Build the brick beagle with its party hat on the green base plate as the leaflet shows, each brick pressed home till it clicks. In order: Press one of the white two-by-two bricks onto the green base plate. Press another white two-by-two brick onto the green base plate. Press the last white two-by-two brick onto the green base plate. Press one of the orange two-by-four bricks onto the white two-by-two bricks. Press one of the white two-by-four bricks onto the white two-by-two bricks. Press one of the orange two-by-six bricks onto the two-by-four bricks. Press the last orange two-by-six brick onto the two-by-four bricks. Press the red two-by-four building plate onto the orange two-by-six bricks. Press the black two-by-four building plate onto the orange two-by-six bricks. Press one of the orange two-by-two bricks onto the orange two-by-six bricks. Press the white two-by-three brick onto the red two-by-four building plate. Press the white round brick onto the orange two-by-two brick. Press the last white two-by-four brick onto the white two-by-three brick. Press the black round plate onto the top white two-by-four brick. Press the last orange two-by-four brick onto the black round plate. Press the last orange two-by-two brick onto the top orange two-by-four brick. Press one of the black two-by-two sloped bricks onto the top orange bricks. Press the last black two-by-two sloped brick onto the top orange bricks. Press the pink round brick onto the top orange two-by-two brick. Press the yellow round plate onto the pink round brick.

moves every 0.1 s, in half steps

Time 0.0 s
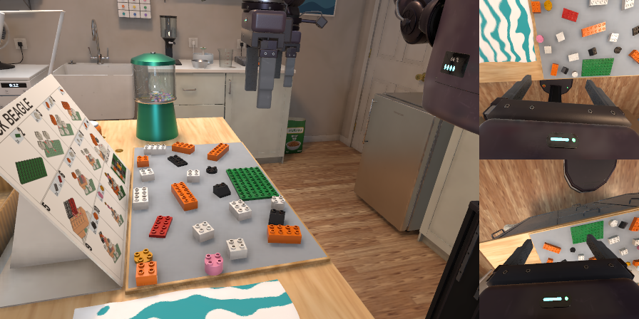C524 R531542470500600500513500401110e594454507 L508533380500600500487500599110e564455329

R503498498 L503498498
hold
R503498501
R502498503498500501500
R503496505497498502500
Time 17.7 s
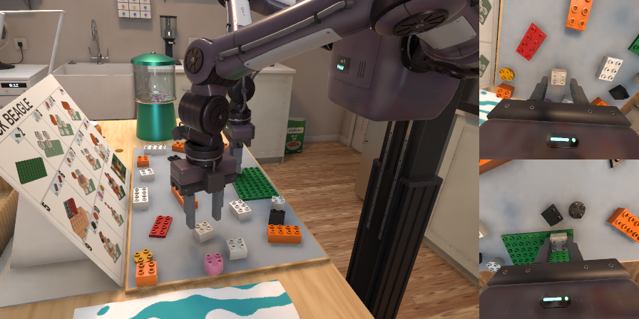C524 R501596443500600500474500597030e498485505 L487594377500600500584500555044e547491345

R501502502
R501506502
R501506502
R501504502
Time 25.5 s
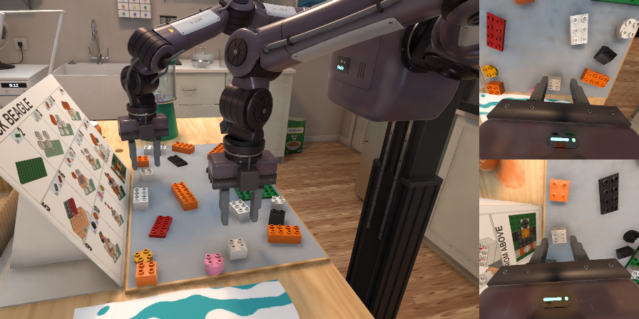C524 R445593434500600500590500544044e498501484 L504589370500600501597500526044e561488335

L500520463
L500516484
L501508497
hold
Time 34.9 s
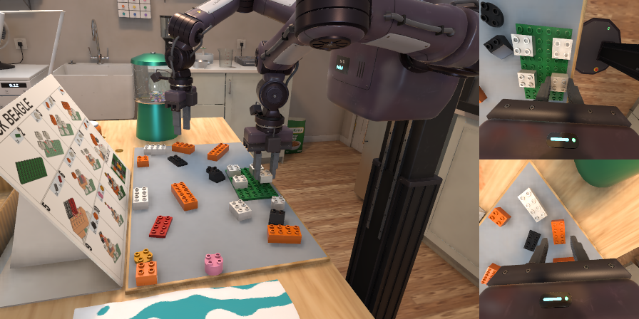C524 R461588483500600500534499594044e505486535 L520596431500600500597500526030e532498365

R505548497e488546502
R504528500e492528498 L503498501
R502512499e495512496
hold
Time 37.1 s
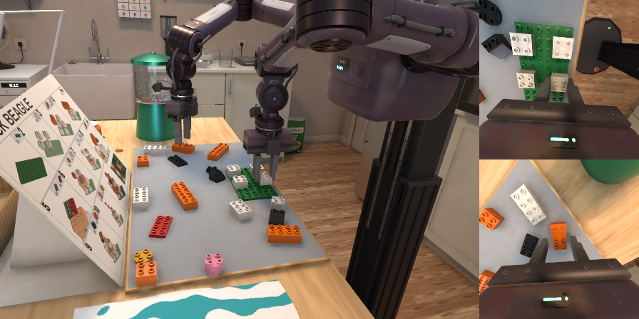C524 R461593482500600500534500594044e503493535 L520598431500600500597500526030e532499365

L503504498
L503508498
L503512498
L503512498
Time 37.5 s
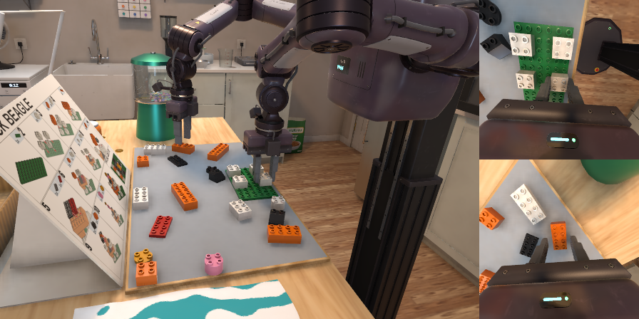C524 R461593482500600500534500594044e503493535 L520598431500600500597500526030e532499365

hold
hold
R503518498 L503504498
R503534498 L503500498
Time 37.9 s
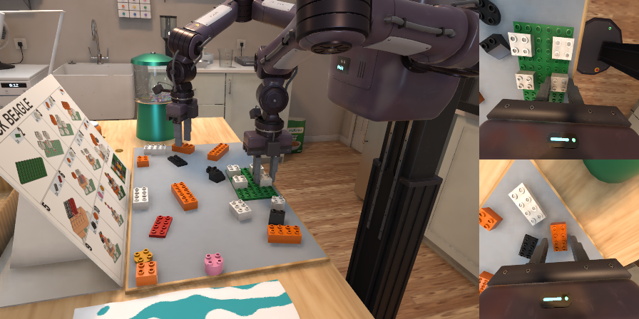C524 R461596482500600500534500594044e503494535 L520599431500600500597500526030e532499365

R503530501
R502516499498502501460 L503498498500500500514
R503506498498502501460
R503500498500500500460
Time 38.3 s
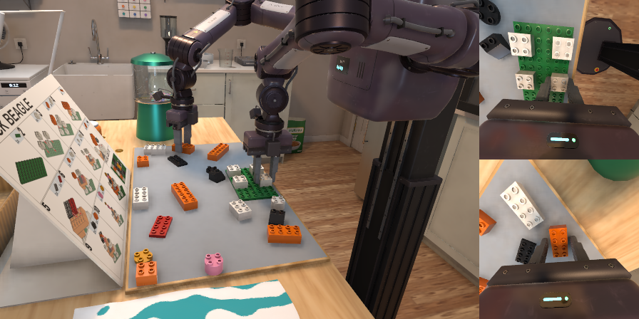C524 R461600482500600499535501594038e502496535 L520599431500600500597500526030e532499365

hold
R503498498500500500469
hold
R503496501 L502496499
R503478501 L502478499
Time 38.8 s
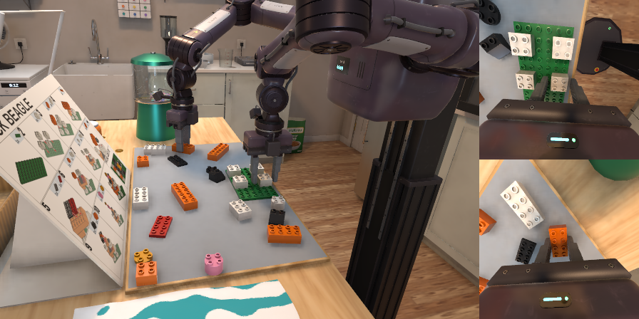C524 R461600482500600499535500594030e502496535 L520598431500600500597500526044e532499365

R503452498 L493458495500494500532e508468493
R503418498 L458448478500470500500e515448489
R504390500 L418448461500446500500e517454486
R502374499 L396458451500430500500
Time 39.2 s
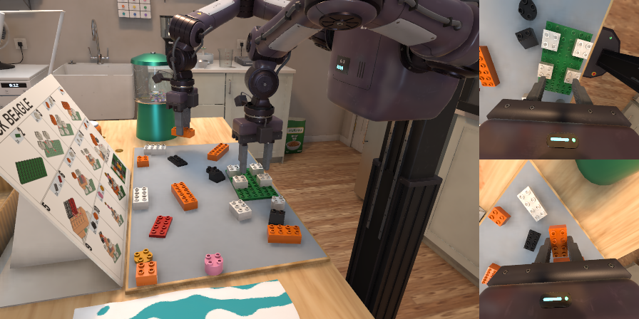C524 R461583482500600499535501594030e505489538 L511588427500600500589500546060e535490363

R506378494502498499500e519438494 L389472446500424500500e503490498
R523400480502492499500e519434485 L383480444500424500500e496488514
R545432463502484499500e518438478 L382484445501424502500e487500526
R572480445502474499500e508464477 L384490446501422502500e479516532
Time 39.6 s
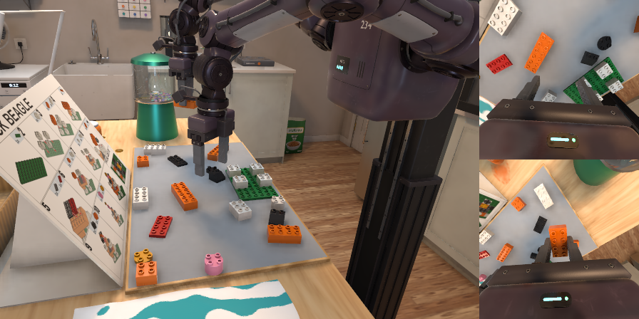C524 R466562478500600500528500596030e510475536 L484583415500600500548500588076e534489365

R589522431500468500500e492492474 L389496446500424500500
R594546426500466500500e480506465 L392504448498428501500
R592552427500466500500e474510455 L400510453498434501500e469534582
R590556428499468498500e469524449 L419516463498446501500e469538587
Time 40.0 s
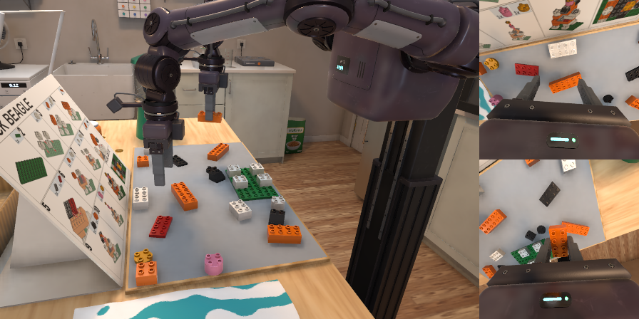C524 R483569465499600501507499600030e507475529 L463583404501600500500500600076e528495378

R588558429499468498500 L441516474499462503500
R583560435498470501500 L468518484499478503500
R574558444498474501500 L487518494499490503500
R558550456499480498500 L499510498
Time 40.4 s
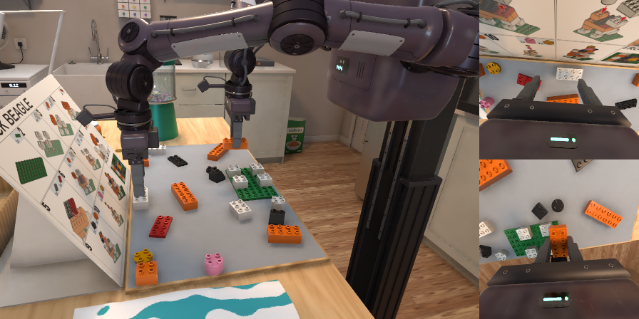C524 R503584449500600500481500598030e501481515 L451588399500600500474500597076e525502390

R540542468500486500500
R524532482498492501500 L506500499500500500500
R511520491
R505510497500498500500
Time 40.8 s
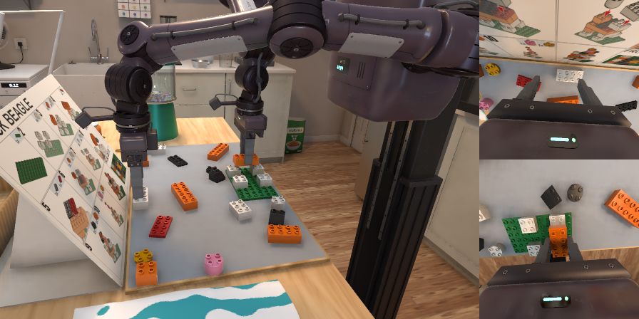C524 R509591444500600500474500597030e498485508 L450588399500600500474500596076e525503391

R503502501
R503498501500500500500
hold
hold
hold
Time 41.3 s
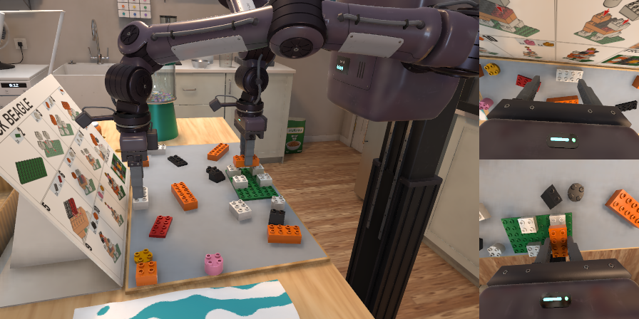C524 R509591444500600500474500596030e498485508 L450588399500600500474500597076e525503391

L511498499
L512498500
L511498499
hold
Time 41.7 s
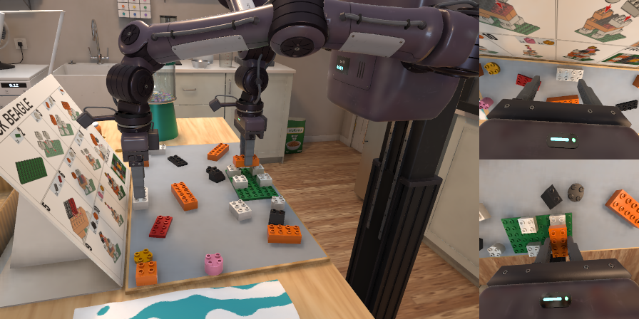C524 R509591444500600500474500596030e498485508 L451588399500600500474500597076e525503389

hold
hold
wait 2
R503502501
R504506500
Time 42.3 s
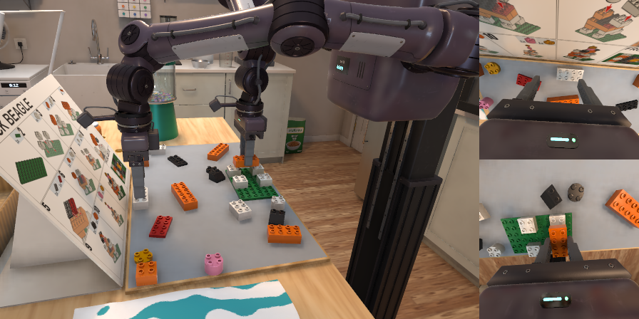C524 R509592444500600500474500596030e498485508 L451588399500600500474500597076e525503389

R504506500
R502504499
R502504499
R503506501
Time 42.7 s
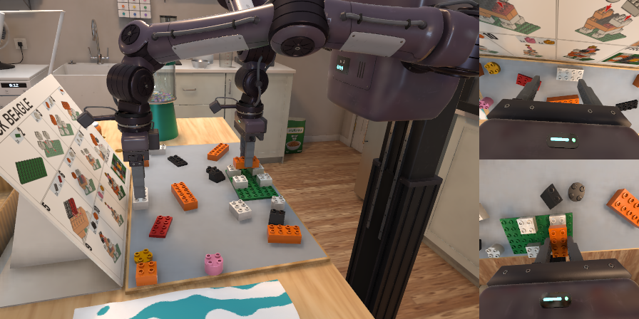C524 R509593444500600500474500596030e498486507 L451588399500600500474500597076e525503389

R503510501
R503516501
hold
hold
hold
